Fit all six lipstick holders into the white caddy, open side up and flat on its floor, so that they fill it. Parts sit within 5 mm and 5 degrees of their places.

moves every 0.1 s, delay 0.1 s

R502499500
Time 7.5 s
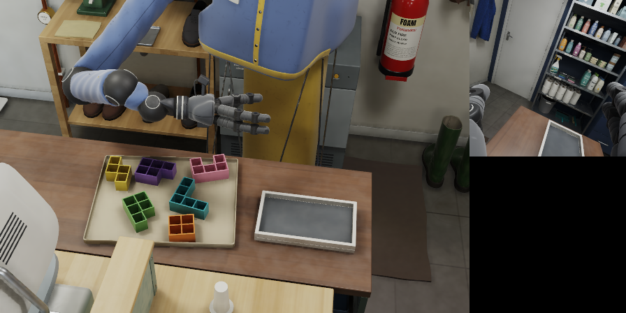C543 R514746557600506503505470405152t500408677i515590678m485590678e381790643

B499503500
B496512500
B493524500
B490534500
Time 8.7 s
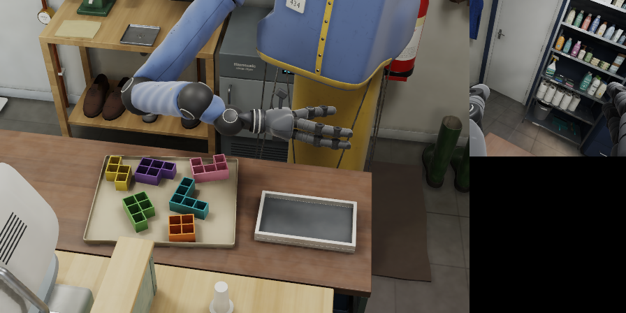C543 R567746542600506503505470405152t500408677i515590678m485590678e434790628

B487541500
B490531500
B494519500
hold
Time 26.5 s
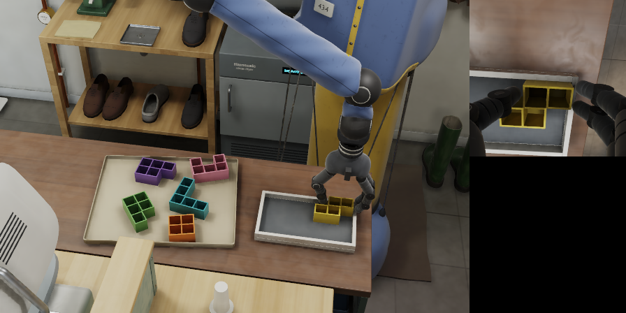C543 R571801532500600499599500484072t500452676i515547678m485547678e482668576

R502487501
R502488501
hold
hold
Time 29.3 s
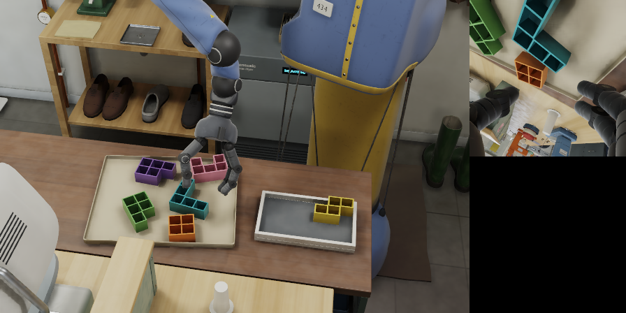C543 R478787532480579442592535516078t500449676i515549678m485549678e421661636

R456502498518496500500e495496513
R455503498518496499500e490512510
R455504499518496498500e489520506
R458506499518496496500e496513498
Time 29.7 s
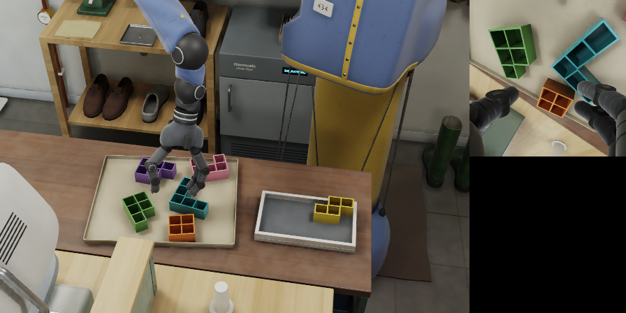C543 R458789532483592464591528530078t500449676i515549678m485549678e417661643

R463507498517495495500e503506489
R468507497516494495500
R473507498515495494500
R478508499514496494500
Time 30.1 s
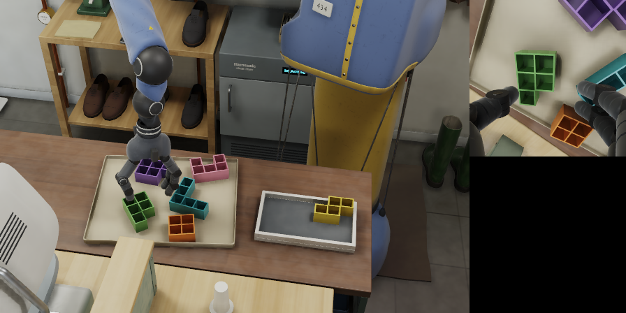C543 R442793531494599487589511543078t500449676i515549678m485549678e417664640

R483508499510497496500
R490507500505499498500
R496505501
R500502501500500501500
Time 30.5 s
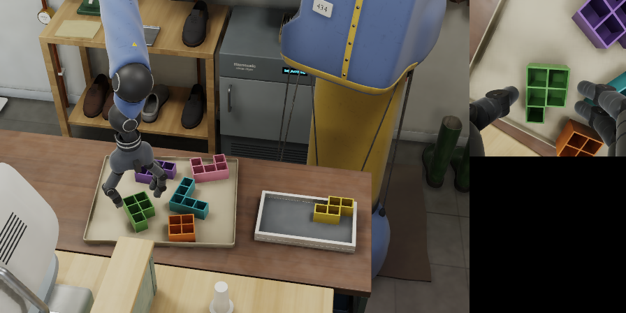C543 R435797531500600500588500547078t500449676i515549678m485549678e420667633

hold
hold
R501499500
hold
hold
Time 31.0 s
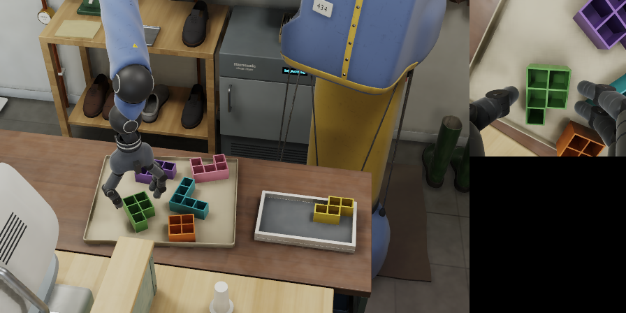C543 R435797531500600500588500547078t500449676i515549678m485549678e420668632

R501502500
R501506499e497515496
R502509499501500499500e495520497
R501509500e496518497
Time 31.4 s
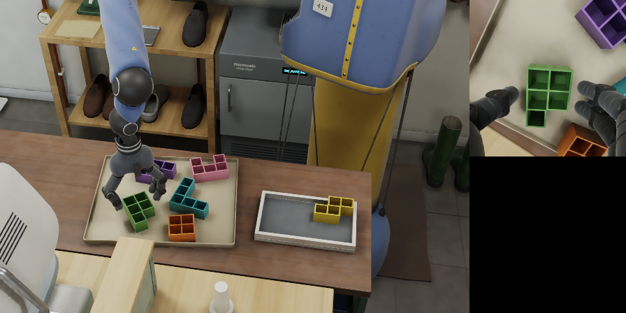C543 R435799531500600500588500547078t500449676i515549678m485549678e420670632

R501508501500500500500e497513498
R502506501
R502503500
R502502500
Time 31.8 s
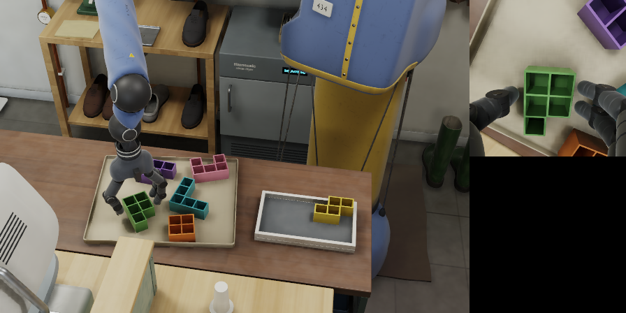C543 R435803531501600500588499547078t500449676i515549678m485549678e418675632

hold
hold
hold
hold
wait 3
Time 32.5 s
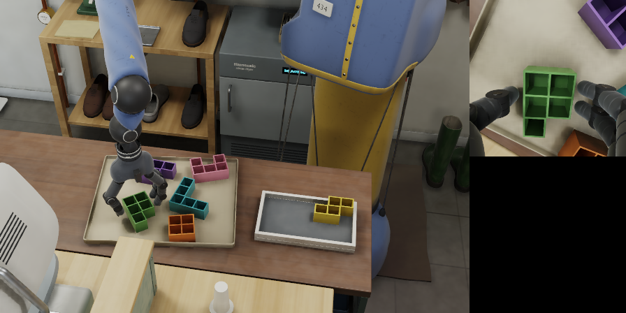C543 R435804531501600500588499547078t500449676i515549678m485549678e418675631

Rt500505500i500495500m500495500
hold
Rt500505500i500495500m500495500
Rt500505500i500495500m500495500
Rt500505500i500495500m500495500
Rt500505500i500495500m500495500
Rt500505499
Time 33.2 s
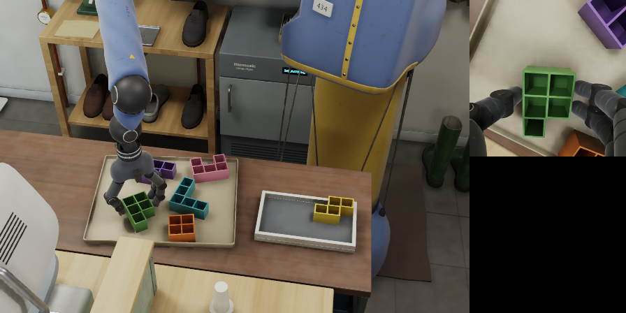C543 R435804531501600500588499547064t500456677i515543678m485543678e418675631

Rt500514497i500490498m500490498
Rt500521495i500485497m500485497
Rt500518496i500486497m500486497
Rt500518497i500486498m500486498
Rt500516497i500487498
Rm500487498
Rt500515497i500488498m500488498
Rt500514497i500489498m500489498
R502494500t500513498i500489499
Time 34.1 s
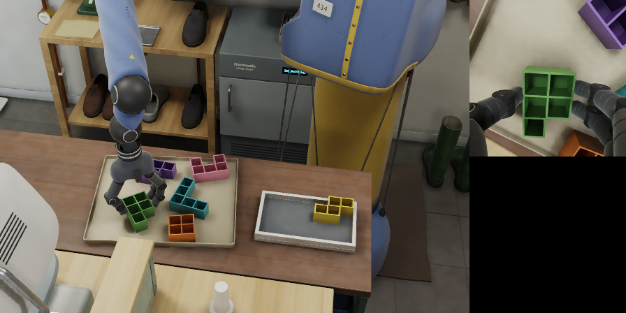C543 R435804531501600500588499547061t500458676i515542678m485542678e418675631

R502487500
R502480500
R502476500
R509476499498498501500i500490499m500490499
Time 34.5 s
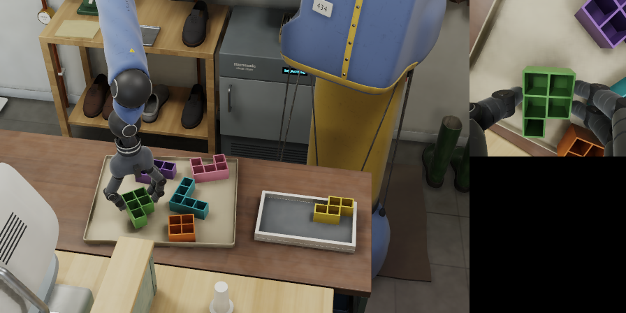C543 R435798531501600500588499547062t500457676i515542678m485542678e418673632

R519479499496494503500t500513498
R526482498493490505500
R529485497491488506500i500490498e500488508
R530488497490486506500
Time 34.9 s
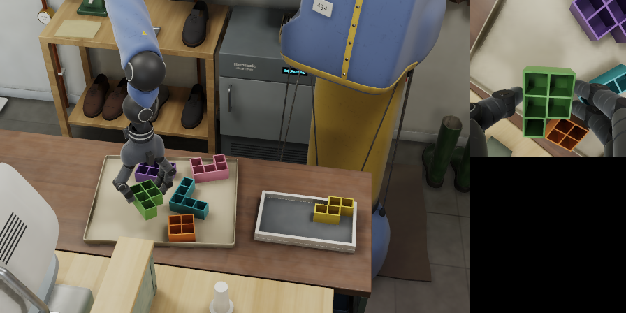C543 R443790530495600492582508556062t500457676i515542678m485542678e418667635

R530490497490485507500
R530492498491486507500t500512498i500491498m500491498
R530493498491486507500
R530493497491485507500e501494503
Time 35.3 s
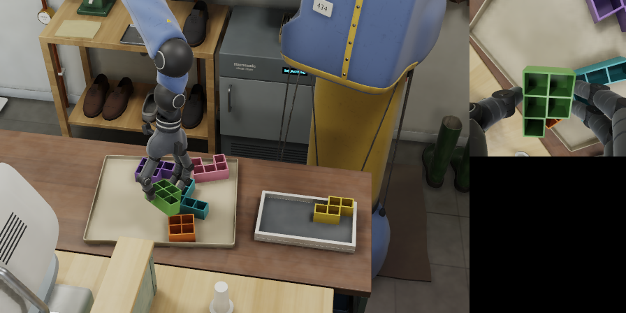C543 R456787528488596476567525570062t500457676i515542678m485542678e419663638

R531493497490485507500
R531494497490486508500
R530495498491486508500
R531495498491486509500t500513498i500490499m500490499
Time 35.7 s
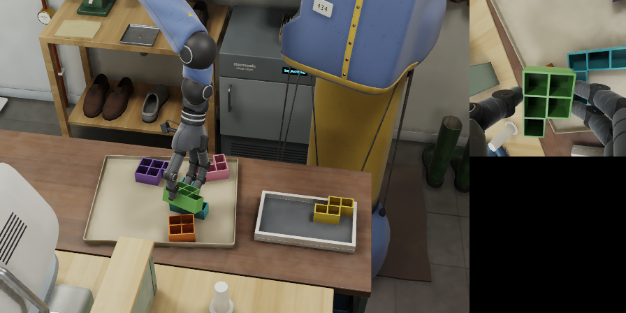C543 R468784526484590460546543578062t500457676i515542678m485542678e420660638

R531496497491486509500e503500493
R531496497490486509500e504501492
R530496497490487509500e503502493
R532497498491487509500
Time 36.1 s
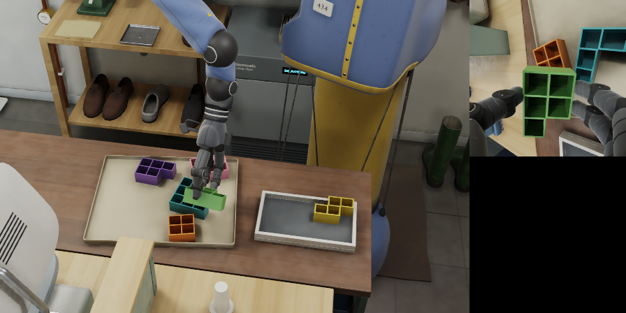C543 R481783524482581444522559578062t500458676i515542678m485542678e423659634

R533497497492486509500
R534497496493486510500
R537498496496485510500e511502481
R539498495499484510500t500511498e515497480
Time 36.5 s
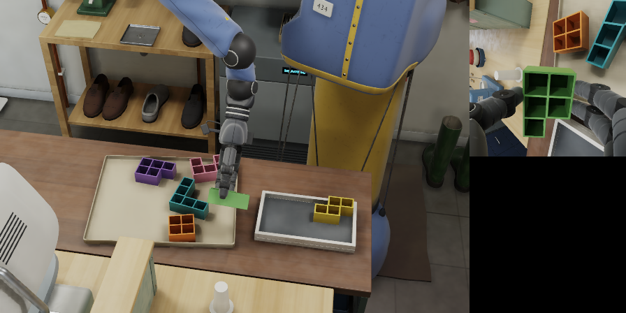C543 R497782522484571432494568573062t500458676i515542678m485542678e428659625

R540497494500484510500e516497480
R540497494501484509500e516498481
R539497495503484509500e516496482
R538498495505484509500e518495482
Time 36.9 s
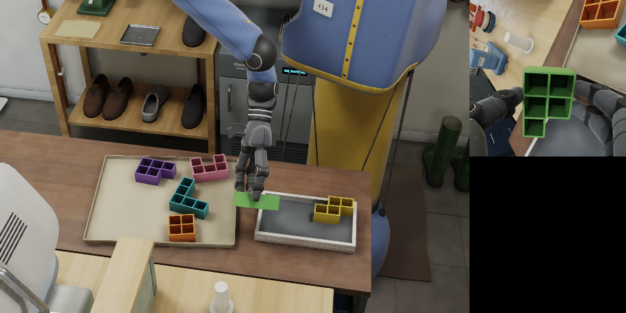C543 R512781520490571430470565570062t500458676i515542678m485542678e435657617

R537498494507484508500e520493483
R534499494509485506500e520491485
R532498495511486506500e521490485
R531498495512487506500e522491485
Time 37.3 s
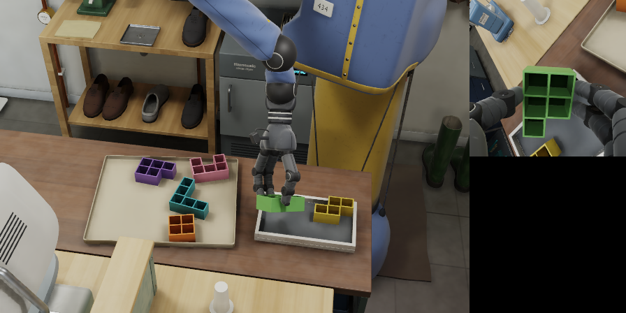C543 R529782517497579439445550567062t500458676i515542678m485542678e448651607

R531499495512487505500e523492485
R530500494512486505500e523495484
R530500494512486505500
R530501494512486505500
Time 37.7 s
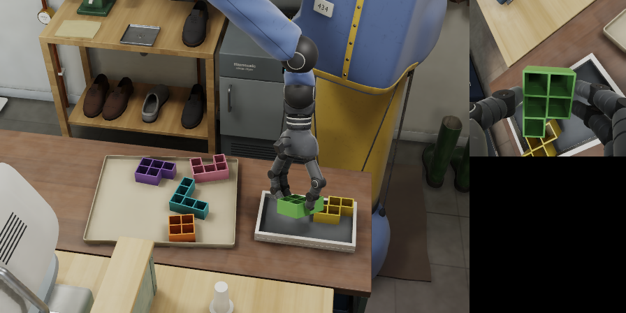C543 R540782515501588452430535562062t500458676i515542678m485542678e457648601

R530501494512486505500
R528501495512486505500
R527502495511485504500
R525503495511485504500e531500482
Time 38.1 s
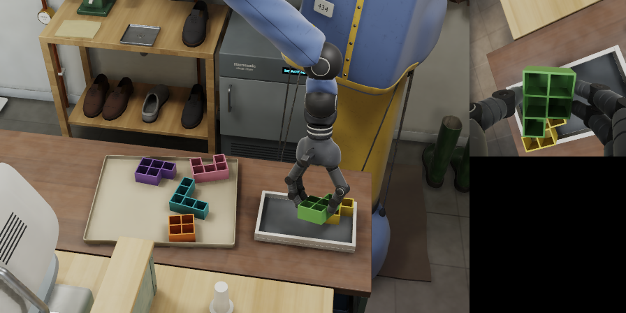C543 R552784513502595469416519551062t500458676i515542678m485542678e470646593

R522503495511486504500
R520503496512486504500
R518505496512486503500
R517506496511486502500
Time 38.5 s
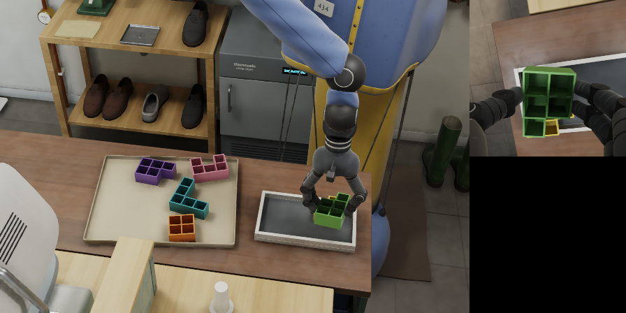C543 R561786512501599486406506533062t500457676i515542678m485542678e484646585

R516507496511486502500
R513508497509490502500
R509507499504495501500
R504505500
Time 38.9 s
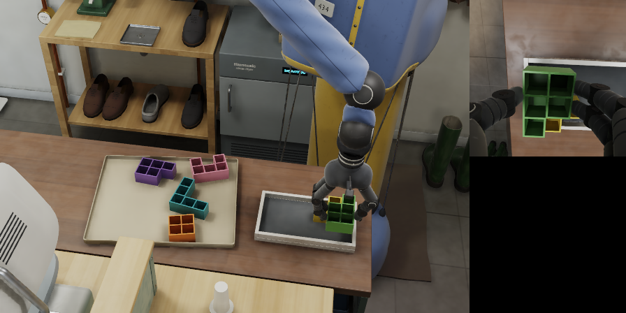C543 R567790511500600501401500517062t500457676i515542678m485542678e496648579

R501501501
hold
R501499501
hold
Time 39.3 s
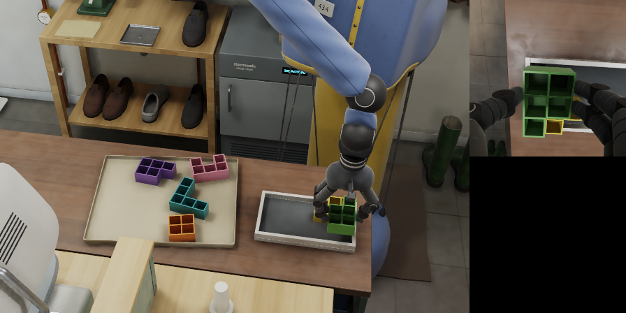C543 R568791511500600501401500516062t500457676i515542678m485542678e498650578

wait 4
R500499501
hold
R500499501
hold
hold
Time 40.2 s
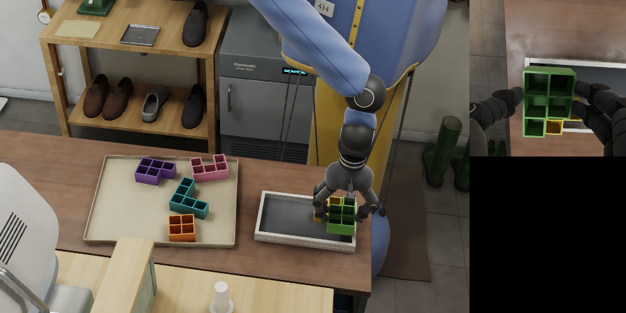C543 R568791511500600501401500516062t500457676i515542678m485542678e498650578

R501499501500500501500
R501501501
R502503500500500501500
R502503500
R501502500
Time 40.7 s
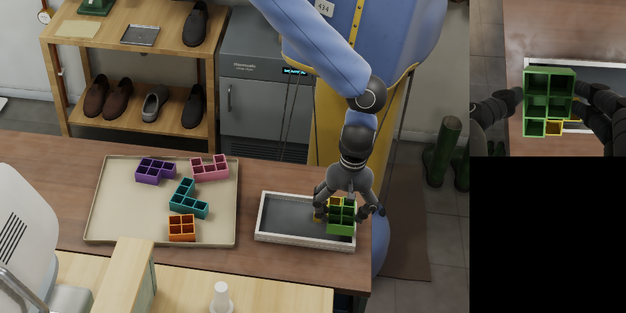C543 R568792511499600501401499516062t500457676i515542678m485542678e499650578

R501502501
R501503501
R501504501
R501504501
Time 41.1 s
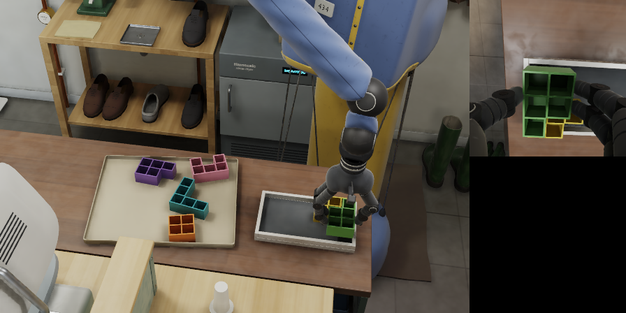C543 R568794511499600501401499516062t500457676i515542678m485542678e499651577

R500505502
R500505502
R500504502
R501504501
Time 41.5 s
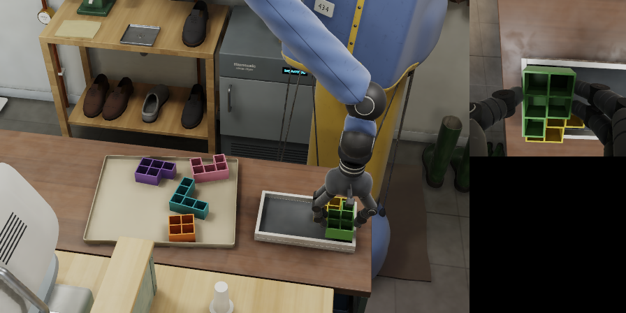C543 R567796511499600501401499516062t500457676i515542678m485542678e499653576

R501504501
R501504501
R501504501
R501505501
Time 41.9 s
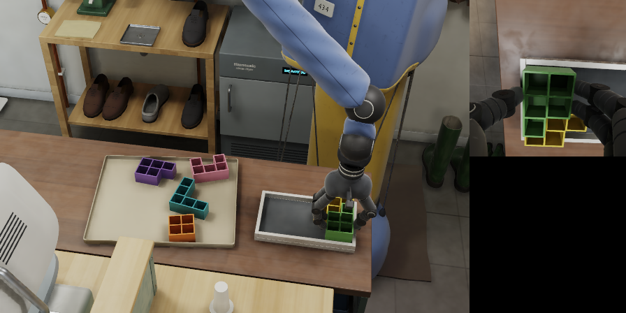C543 R568799511499600501401499516062t500457676i515542678m485542678e499654576

R501505500
R501505500
R501504500
R501502501
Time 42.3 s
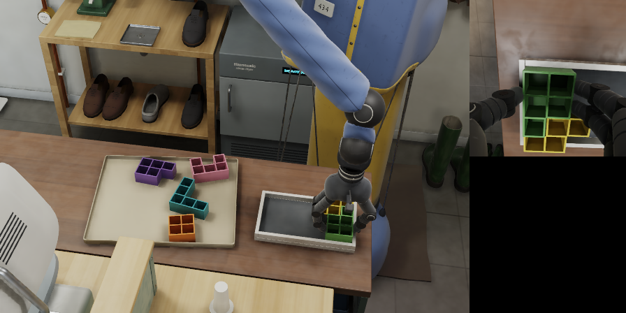C543 R568801511499600501401499516062t500457676i515542678m485542678e499656575

R500501501
hold
hold
R501499501
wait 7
Rt500508499i500493499m500493499
Rt500502500i500498500m500498500
Rt500499500i500501500m500501500
Rt500498500i500502500m500502500
Rt500497500i500504500m500504500
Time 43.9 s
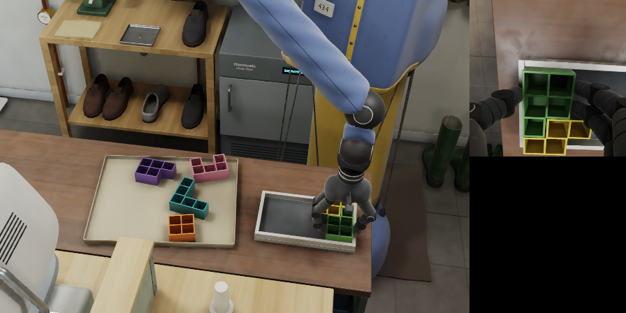C543 R568802511499600501401499516065t500456677i515543678m485543678e499657575

Rt500496500i500504500m500504500
hold
hold
hold
R501497500
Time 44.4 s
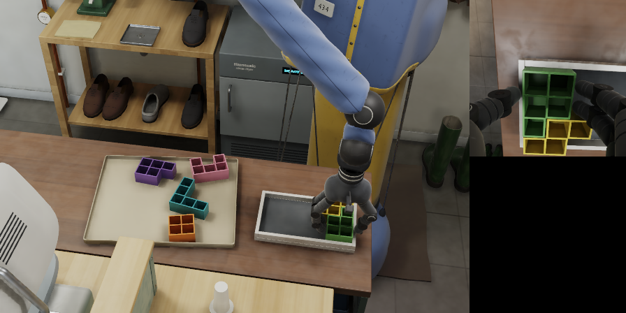C543 R568802511499600501401499516072t500452677i515547678m485547678e499657574

R501494500
R501491501
R501489501
R501487501
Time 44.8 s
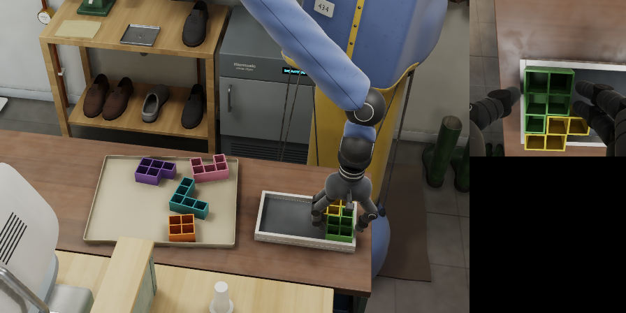C543 R568799511499600501401499516072t500452677i515547678m485547678e499655575

R501488501
R501492500
hold
hold
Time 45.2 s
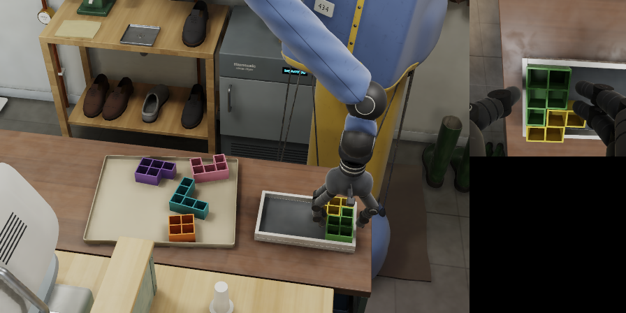C543 R568796511499600501401499516072t500452677i515547678m485547678e499653576

R500498501t500501500i500499500m500499500
R497493503495500500500t500509500i500491500m500491500
R492488505490500499500t500512500i500488500m500488500
R484486509486501498500t500512500i500488500m500488500
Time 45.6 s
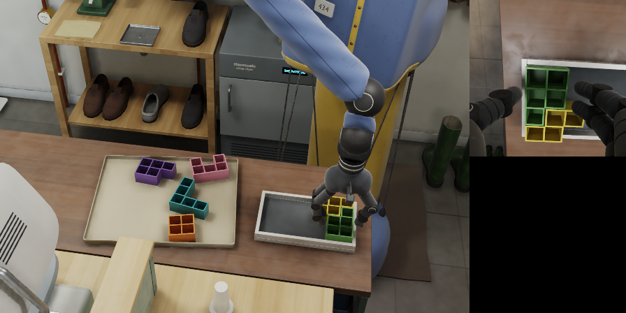C543 R567794511499600496401500516065t500456677i515543678m485543678e497652577

R476487512483502497500t500504499i500497499m500497499
R469488514481502498500t500511497i500491498m500491498
R465490515480502499500t500503499i500498499m500497499
R462492516481502499500t500509498i500492499m500492499e456493530
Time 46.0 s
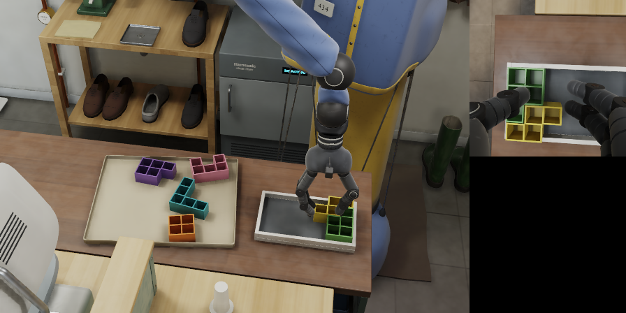C543 R555789515501595470402507517043t500467675i515533677m485533677e480645588

R461494516481502500500t500497502i500502501m500502501
R461495516481502502500i500501501m500502501
R461497516481503503500i500503501
R457498516483503503500e466508523
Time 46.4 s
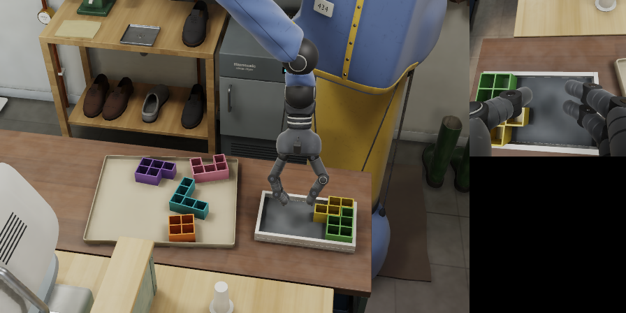C543 R537786521499583444402511518043t500467676i515532678m485532678e462643600

R454499517486503504500
R452499517492504505500
R450500517498505505500e471502528
R450501517504505504500e475496530
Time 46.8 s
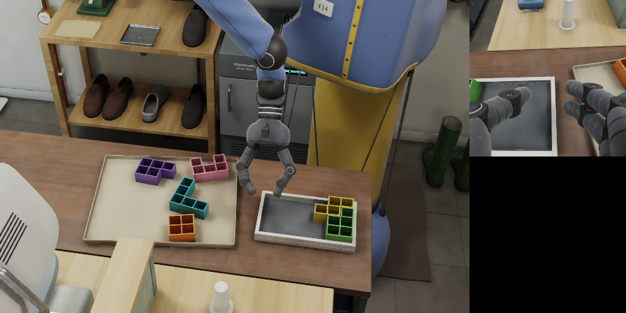C543 R516786528492572432403509521044t500466677i515533678m485533678e447646611

R451501516508504504500e468505534
R455502514513503502500e456524538
R457503512518503500500e460526535
R458504511520503498500
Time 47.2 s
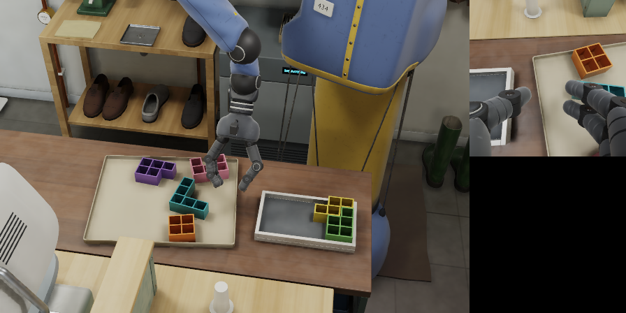C543 R494787535486581443404502527044t500466677i515533678m485533678e433649626

R462504510520503497500
R465505510519503496500e483516516
R467506509519503496500e483522510
R469508508519502494500e493515501
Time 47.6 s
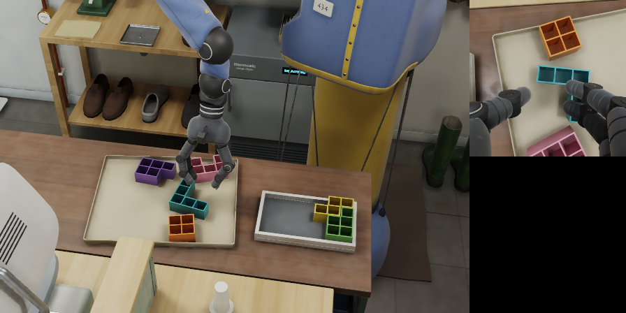C543 R477790540489594469405499531044t500466677i515533678m485533678e423654637

R473508505519502493500e499508495
R479510504517502494500
R484510504515502495500
R491508502509501497500
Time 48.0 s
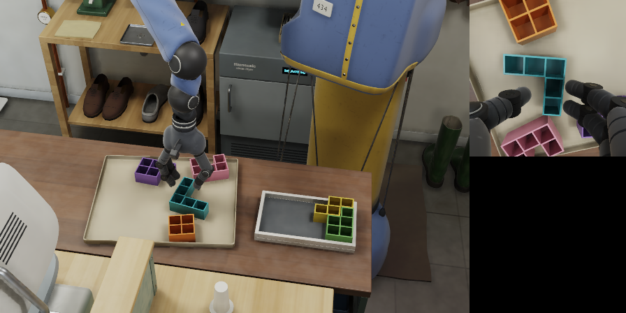C543 R465795543499600497406500534044t500466677i515533678m485533678e422660634

R496506501504500499500
R500503501
R501500501
hold
